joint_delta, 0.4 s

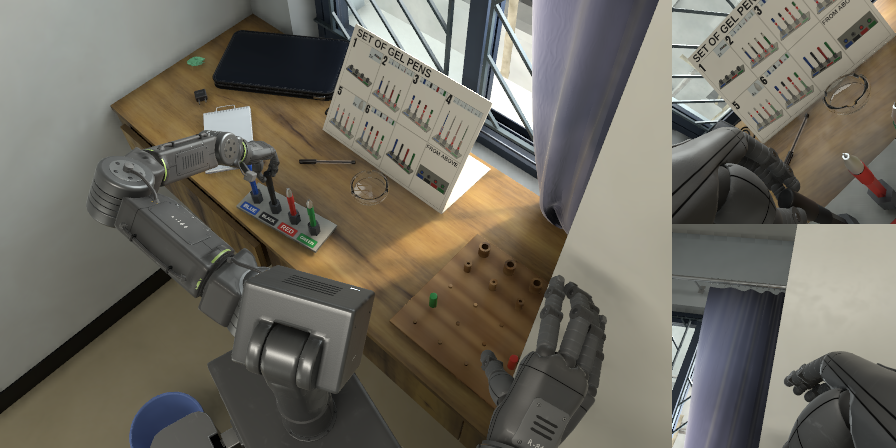R joints 54 143 14 123 -6 21 -153, 235 -120 1640, 53 74 -42, 65 -3 76, 81, tips 13 -10 103, 18 89 104, 3 90 105, -11 90 102, -24 88 86. L joints 60 120 -97 95 119 -21 -21, 249 665 1032, -1 1 -100, -93 -36 0, 12, tips 12 -26 105, 20 -51 105, 5 -52 106, -8 -34 54, -18 -33 48. Torso joints 842. Base. Camera 5 -276 2165, 22 53 -82, 87 -49 -8

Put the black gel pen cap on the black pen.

Rt500500500 L500500500500500500500508t500504500i500496500m500496500r500500501l500500500 B500500500
